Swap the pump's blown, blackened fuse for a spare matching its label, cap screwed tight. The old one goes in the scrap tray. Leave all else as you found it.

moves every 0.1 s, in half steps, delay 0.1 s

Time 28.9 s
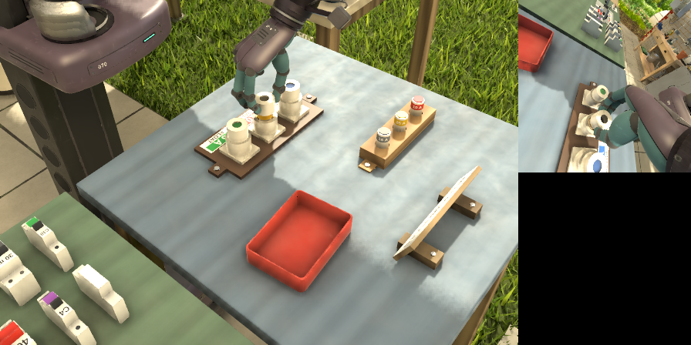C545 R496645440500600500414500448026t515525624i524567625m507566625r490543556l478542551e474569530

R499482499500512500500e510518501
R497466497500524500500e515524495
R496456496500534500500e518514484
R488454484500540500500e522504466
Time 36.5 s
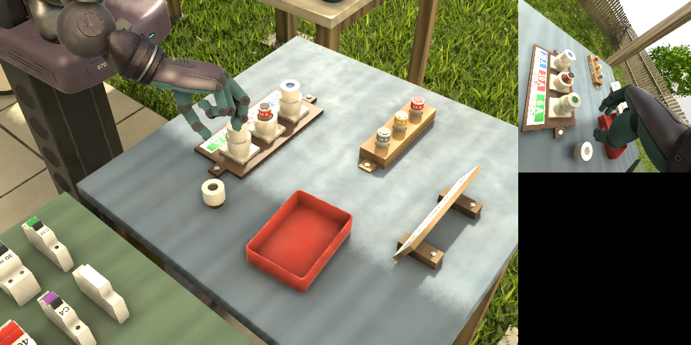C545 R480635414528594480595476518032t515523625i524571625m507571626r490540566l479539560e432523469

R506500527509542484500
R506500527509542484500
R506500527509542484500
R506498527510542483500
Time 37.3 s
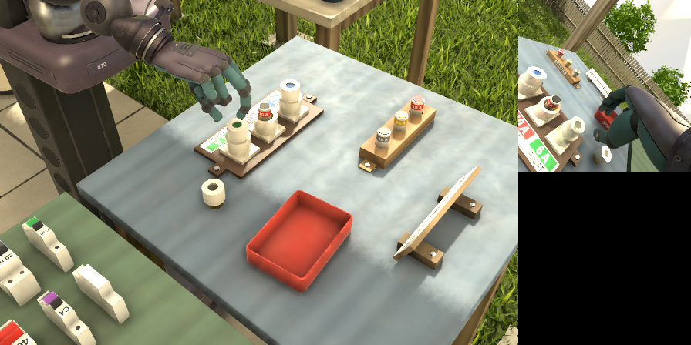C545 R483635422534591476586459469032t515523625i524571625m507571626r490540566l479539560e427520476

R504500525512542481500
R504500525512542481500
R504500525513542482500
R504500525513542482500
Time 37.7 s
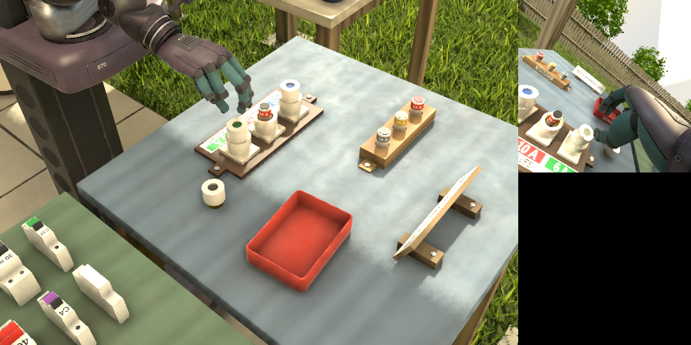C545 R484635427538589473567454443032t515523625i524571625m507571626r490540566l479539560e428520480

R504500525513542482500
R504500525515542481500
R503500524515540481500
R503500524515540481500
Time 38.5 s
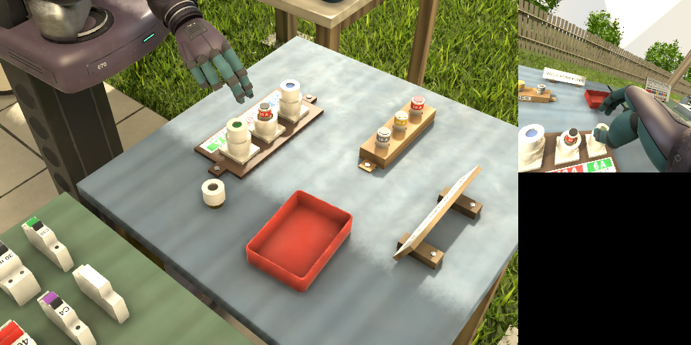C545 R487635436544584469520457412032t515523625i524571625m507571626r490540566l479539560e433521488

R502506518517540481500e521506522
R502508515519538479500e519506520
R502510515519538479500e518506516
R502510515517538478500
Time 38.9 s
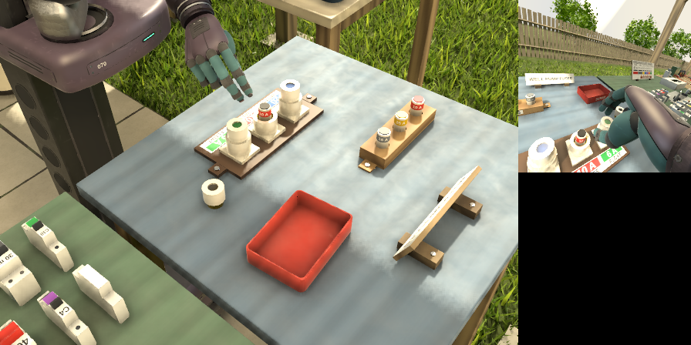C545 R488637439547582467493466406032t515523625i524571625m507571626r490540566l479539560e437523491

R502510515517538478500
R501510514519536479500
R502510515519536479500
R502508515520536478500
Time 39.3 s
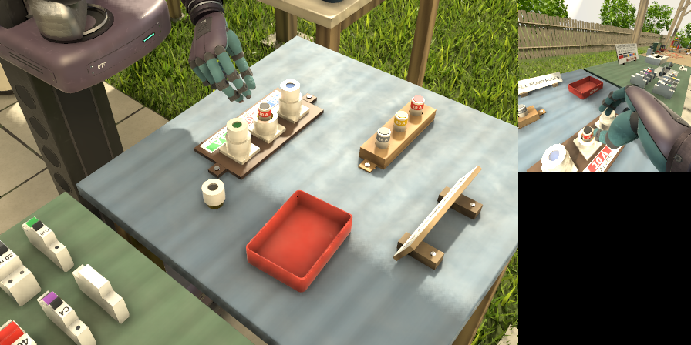C545 R488638441549579465471477407032t515523625i524571625m507571626r490540566l479539560e439523492

R502508515520536478500
R501508514520534478500
R499508513517530481500
R499506510513524485500
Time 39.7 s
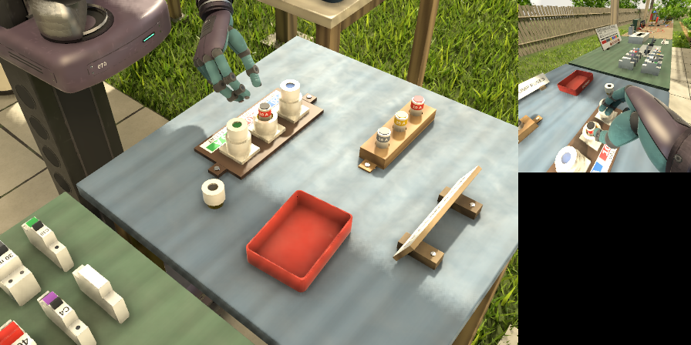C545 R489640444552577463450493414032t515523625i524571625m507571626r490540566l479539560e440524492

R500504506509516490500
hold
hold
R497500500
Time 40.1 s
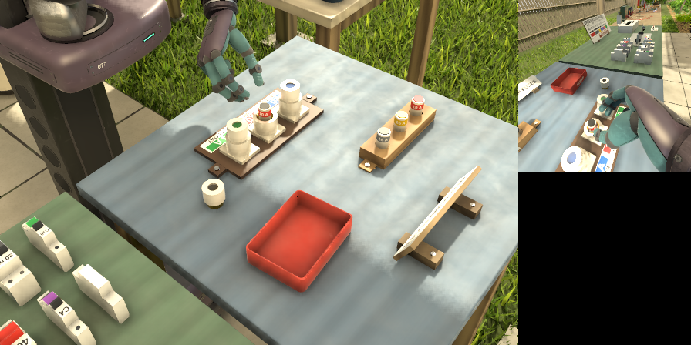C545 R490641445553575462442500419032t515523625i524571625m507571626r490540566l479539560e440524492

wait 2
R500504497
R505510494
R512518490
R518526486
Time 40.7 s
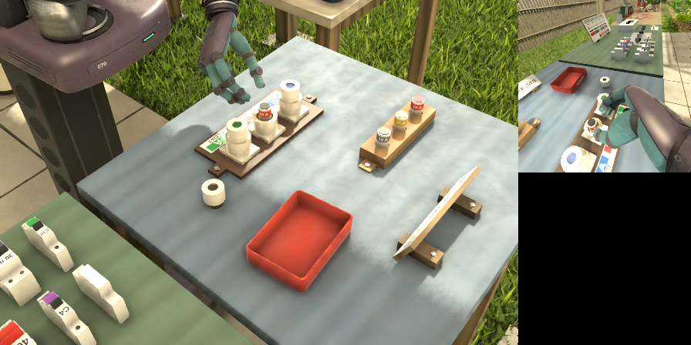C545 R490642445553576462442500419032t515523625i524571625m507571626r490540566l479539560e442525492

R519530485
R519530485t500506500i500495500m500494500
R515522487
R509516490i500495500m500494500
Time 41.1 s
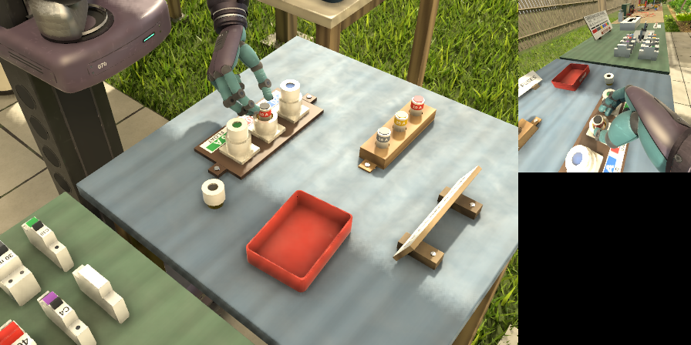C545 R495648442553576462442500419025t515527625i524567625m507567626r490540566l479539560e450529492

Rt500505500i500495500m500494500
Rt500504500i500495500m500494500
Rt500504500i500495500m500494500
Rt500502499i500499500m500499499
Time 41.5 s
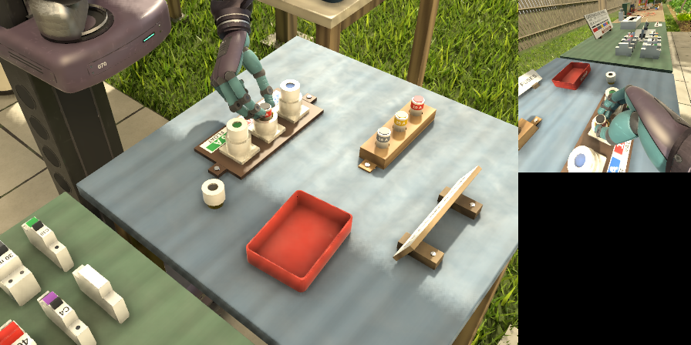C545 R495649441553576462442500419018t515530625i524563626m507562626r490540566l479539560e452530492

Rt500508498i500498499m499497498r500500499l500500499
Rt501514496i499496498m499495497r500500497l501500497
R497494500t501516495i499494498m499493497
R497484500i499493498r500500497
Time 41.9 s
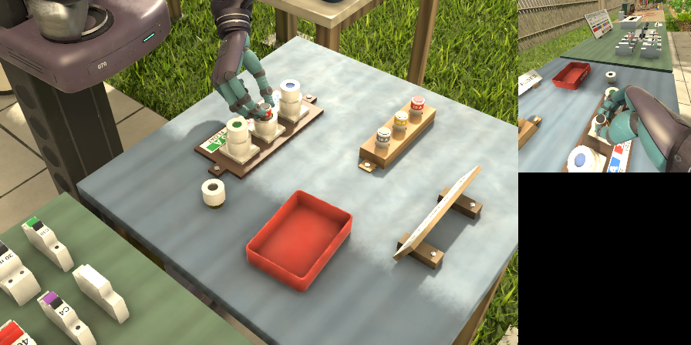C545 R495649441553576462442500419016t515531624i524563625m506562625r490540564l479539558e452530492

R497470500m500492497r500500497l501500497
R499454499t501513496i499492498r500500497
R498438496r500500497
R498426490r500500497l500500498
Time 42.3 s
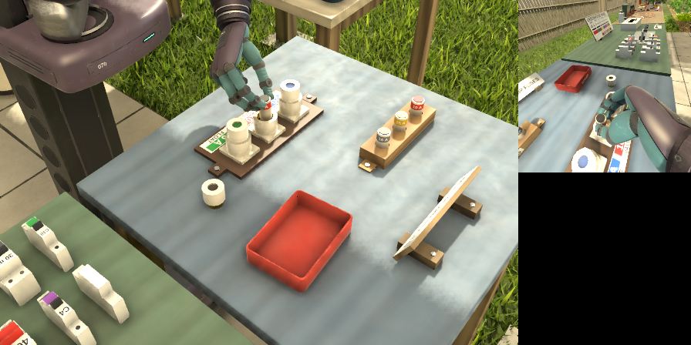C545 R495643441553576462442500419015t515532624i524563625m506561625r491540561l480539555e447527492

R502428474500498500500
R506438454
R512458427500496500500t501514496r499501498l500501498
R517476402499496499500
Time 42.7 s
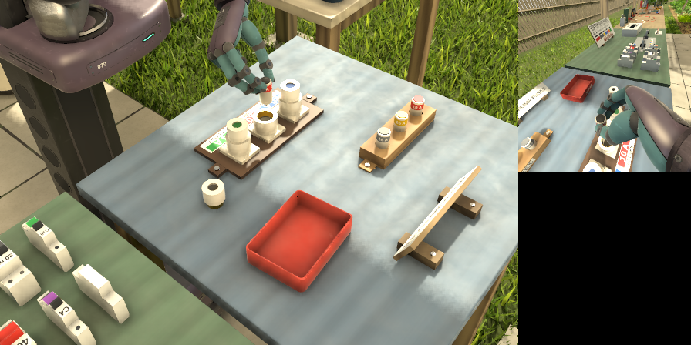C545 R497631434554576463443500418015t515532624i524562625m506561625r490540558l479539553e434522488

R519492384499494499500
R519498374
R521502370500496500500r500502499l500501499e545518471
R521504370500494500500e551522468
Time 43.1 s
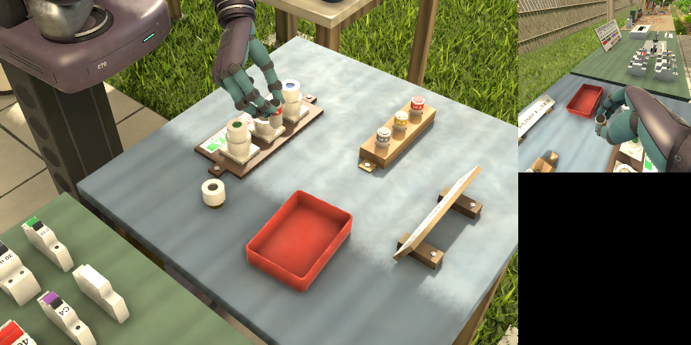C545 R501630413555576464445500416015t515532624i524562625m506561625r490541557l479540551e439523483

R521506370
R519508374500496500500
R517516386500496500500
R515526400499496499500
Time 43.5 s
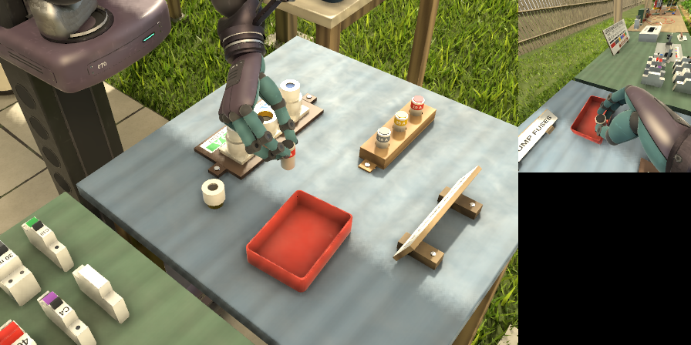C545 R504632391556576466448500415015t515532624i524562625m506561625r490542556l478541551e448528476

R512538422499496499500
R510544439
R505540459
R502530474
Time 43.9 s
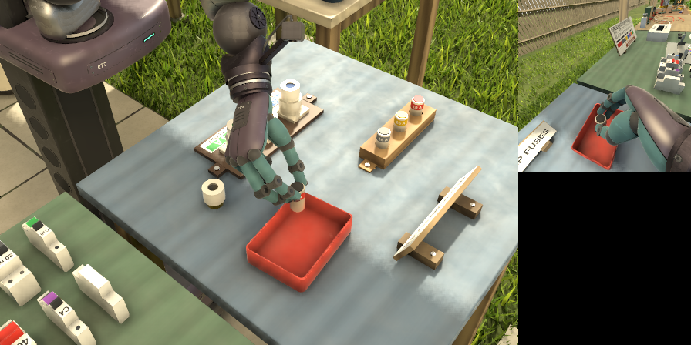C545 R507639379556576467449500414015t515532624i524562625m506561625r490542556l478541551e457535469

R499518489
hold
hold
hold
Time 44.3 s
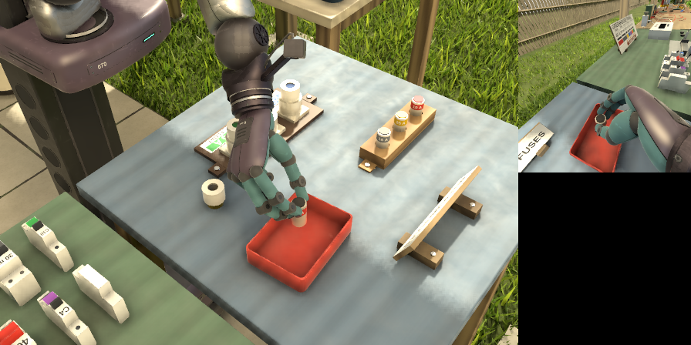C545 R507641378556575466449500414015t515532624i524562625m506561625r490542556l478541551e459537467

hold
hold
R499498501
hold
hold
R500498500
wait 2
R497498500
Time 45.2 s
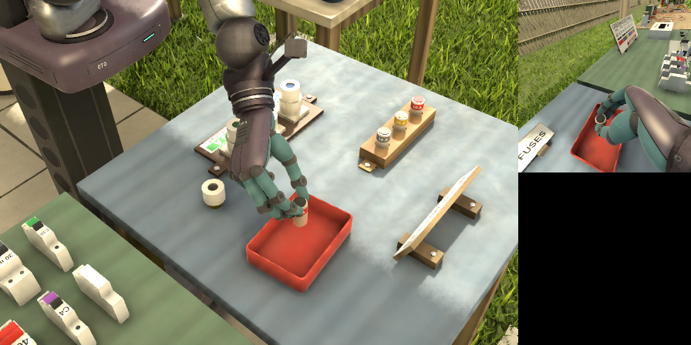C545 R507641378556575466449500414015t515532624i524562625m506561625r490542556l478541551e459537467

R497502500
R497508500t502514496i498492497m500493497r500501499l500501500
R497520500
R497534500500498500500
R497542500
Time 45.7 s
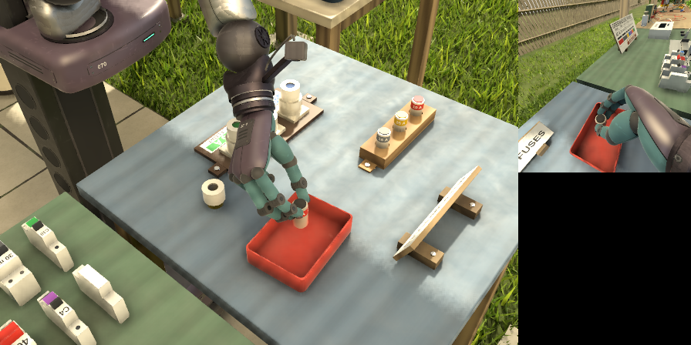C545 R507643378557575466449500414015t515531624i523562625m507561625r490543556l478542551e460538466

R497544500
R497534500
R497524500
R497512500t501507498i499496499m500497499
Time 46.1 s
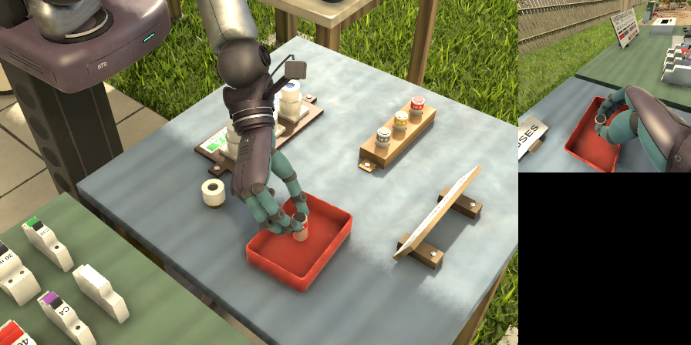C545 R507650378557576467450500414015t516531624i523562625m507561625r490543556l478542551e463542464

R497506500t500501500i500499500m500499500
R497500500499498501500t500498500i500502500m500502500
Rt500496500i500504500m500504500
Rt500492500i500509500m500510500r500499502l500499501
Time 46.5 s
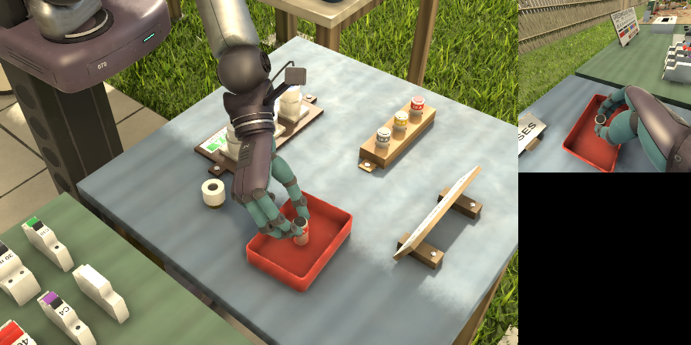C545 R507652378557576467450499413019t516529625i523564625m507562626r490543556l478542551e464543463

Ri500508500m500509500r500497503l501497503
Rt500496500i500504500m500506500r500498506l500499504
Rm500501500r500499504l500499503
Rr500500503l501499506
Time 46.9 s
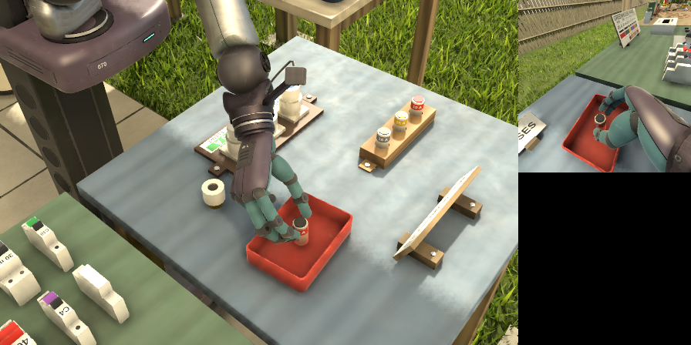C545 R507652378556576467451499413033t515523625i523571625m507571625r490541560l478540554e464543463

Rr500500502
R497498500r500500502
R497492500r500500502
R499482501r500500502
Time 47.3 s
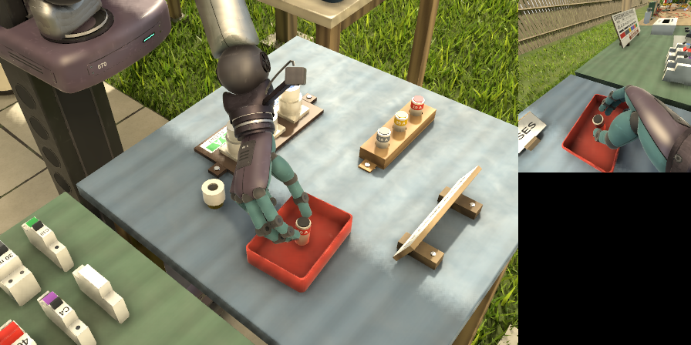C545 R507651378556576467451499413033t515523625i523571625m507571626r490541563l479539559e464543463

R502462504500502500500r500500502
R506446511500504500500r500500502
R517432526500508500500
R528432544500512500500
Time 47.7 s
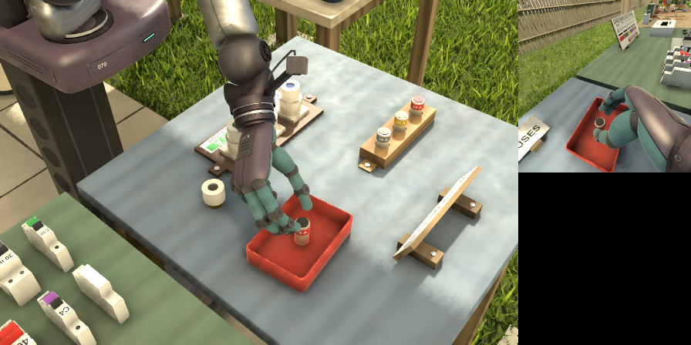C545 R508645379556576466449499414033t515523625i523571625m507571626r490541565l479539559e461538468

R541442565503514500500
R552458580503516500500
R562476592501516501500
R571490603501516501500
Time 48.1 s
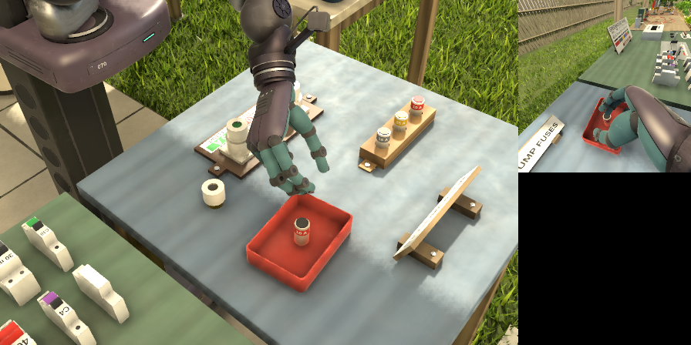C545 R514636388553576463443499418033t515523625i523571625m507571626r490541566l479539559e457534473

R575500611501514501500e530518538
R576502612501514501500e539526541
R578504614500514500500
R578504614500516500500
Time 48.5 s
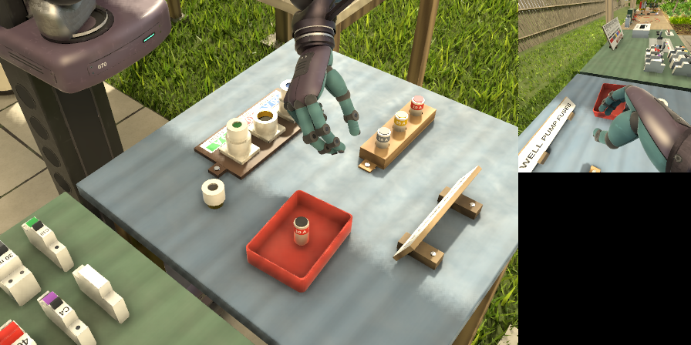C545 R529635409548577458435499424033t515523625i523571625m507571626r490541566l479539559e463538481

R578504614501516499500
R576504612503516500500
R573504610503514500500
R572508606501514501500e553560540
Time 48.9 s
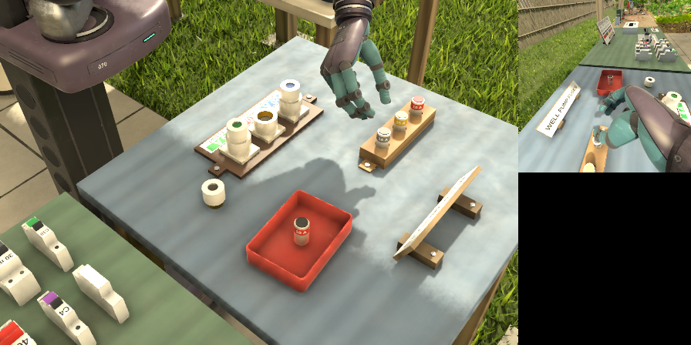C545 R542636426544577454428500430033t515523625i523571625m507571626r490541566l479539559e469543485

R566514597500514500500e553568540
R559522586500514500500e551572536
R547530570501514499500e547572529
R537530555501512499500
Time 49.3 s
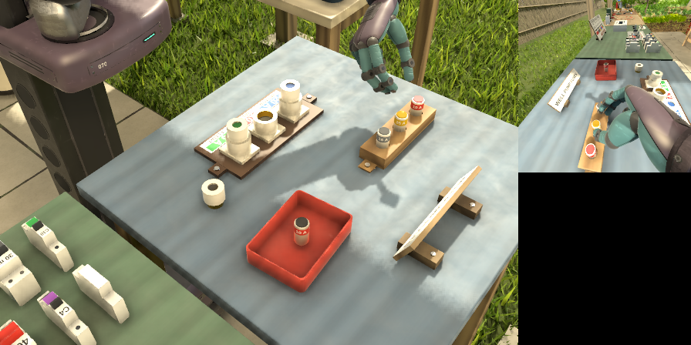C545 R554638444539577451422499437033t515523625i523571625m507571626r490541566l479539559e478555491

R523526537
R512518522500504500500
R505510510
hold
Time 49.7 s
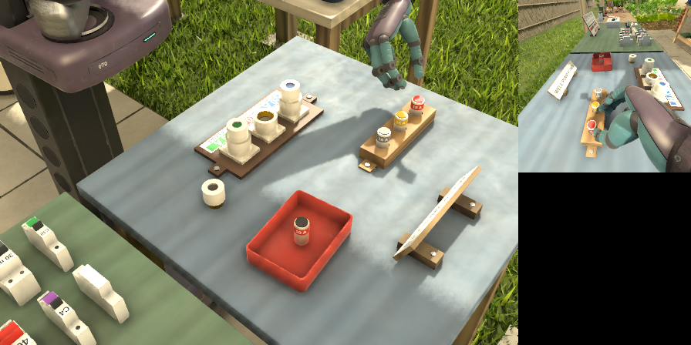C545 R560643452537578449419500442033t515523625i523571625m507571626r490541566l479539559e484564494

hold
hold
R498502496
R501508493
R506518487
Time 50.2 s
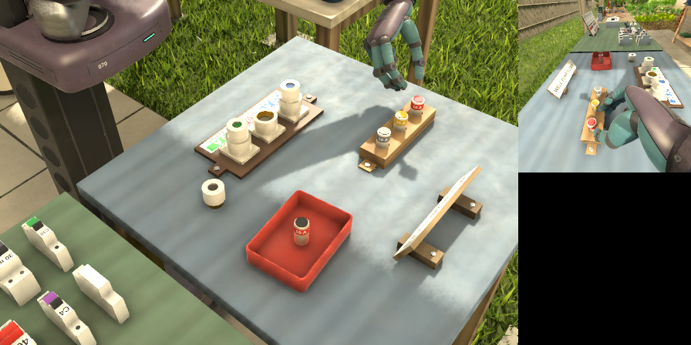C545 R560644452536578449419500442033t515523625i523571625m507571626r490541566l479539559e485565494

R512526481
R512530478
R512528478501500499500t500505500i500496500m500494500
R508522483
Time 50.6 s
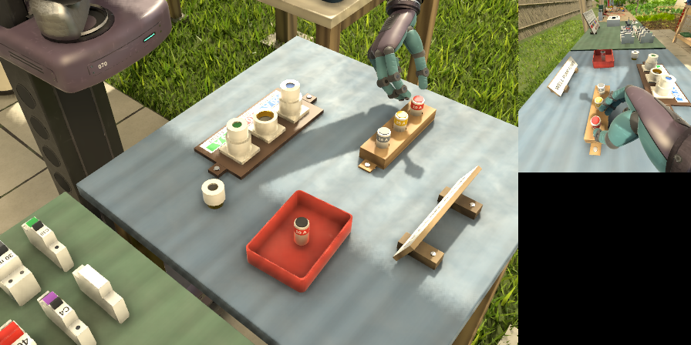C545 R562648449536578449419500442033t515523625i523571625m507571626r490541566l479539559e487569493

R505514488t500505500i500495500m500494500
Rt499505500i500495500m500494500
Rt499505500i500495500m500494500
Ri500495500m500494500
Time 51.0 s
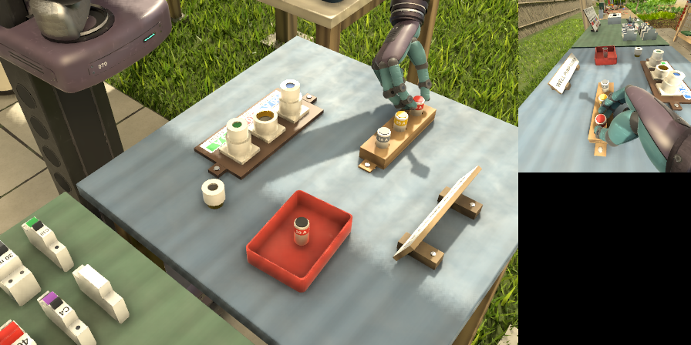C545 R563652447537578449419500442021t515528625i523565625m507564626r490541566l479539559e488572492

Rt500499500i500495500m500499499
Rt500505498i500499499m499497498
Rt501513496i499496498m499494497r500500498l500501499
R497496500t502521494i499494498m499491497r500500497l500500497
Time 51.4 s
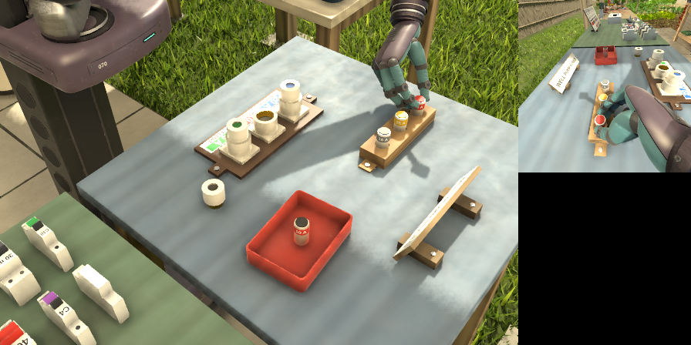C545 R563652447537578449419500442018t515528625i524561626m507561625r490541566l479539559e488572492

R497492500t502515496i499494498m500492497l501500497
R497486500r500500497l501500497
R497482500t501513496i499492497r500500497l501501497
R499474499i499493498
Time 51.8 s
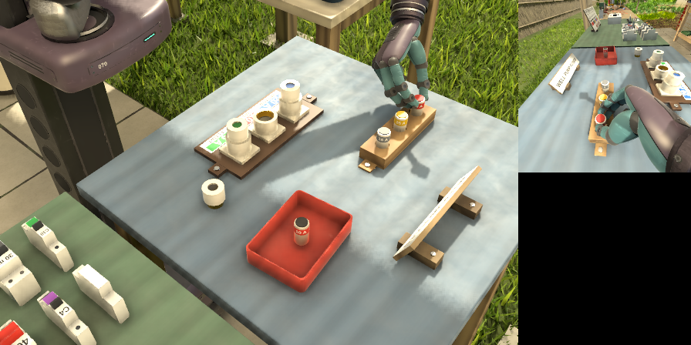C545 R563651447537578449419500442015t515532624i524563625m506561626r490540563l479539556e488571492

R499466499r500500497l500500498
R497464500l500500498
R496468499t501516495i499492497m499491496r500501497
R496480499t502518494i499491497m499490496l500501498
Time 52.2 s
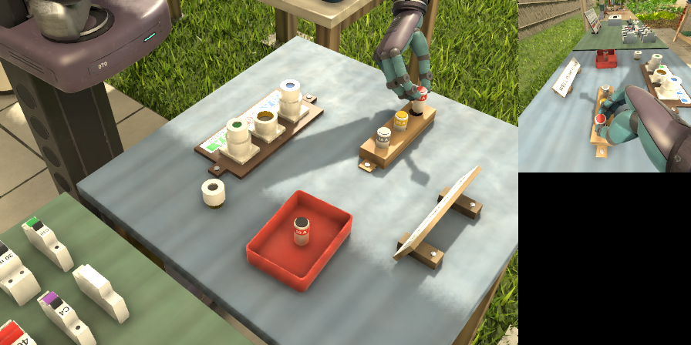C545 R564646447537578449419500442015t515531624i524562625m507561626r490540559l479539553e487569491

hold
Rt501515496i499493498m500492497r499501498
Rt501513496i498494498l500501499
Rr499501499
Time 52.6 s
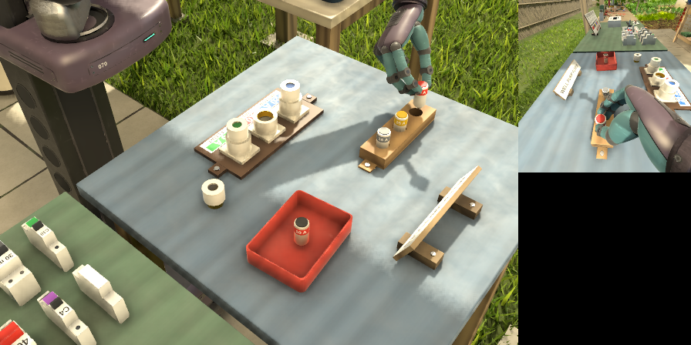C545 R564644446537578449419500442015t515531624i524562625m506561626r490541557l479540552e486568491

R497496500m499493497r500501499
R497486500t501512496l500501500
R494472500500498500500t501511497i500495499
R490450499500496500500m500494498r500501500
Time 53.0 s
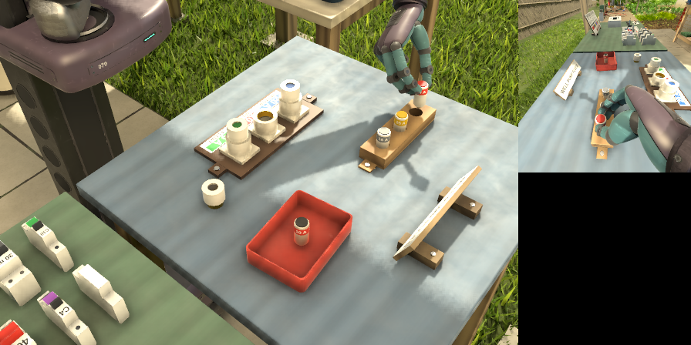C545 R564643447537578449419500442015t515531624i523562625m506560626r490543556l478542551e486567491

R479434497500492500500t501510498e471446506
R456434495500490500500m500495498
R430446493501488501500
R400466491501488501500
